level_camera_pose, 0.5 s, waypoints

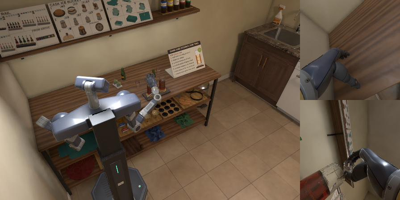R -25 1105 1549, 8 6 99, -52 -85 10, 26, tips 16 25 124, 24 67 125, 6 66 125, -10 43 56, -22 42 51. L -808 1265 1090, 3 100 2, 45 1 -89, 96, tips 15 12 123, 21 -106 124, 4 -106 125, -13 -107 122, -28 -104 102. Base. Camera 1328, -2 67 74, 100 3 0
R494776637508506599448415510026t500500500i500500500m500500500r500500500l500500500 L298816523503600502545501411096t500500500i500500500m500500500r500500500l500500500 B500500500

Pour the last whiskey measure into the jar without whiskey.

R493776637508500600445417505011t502523493i498487496m500491497
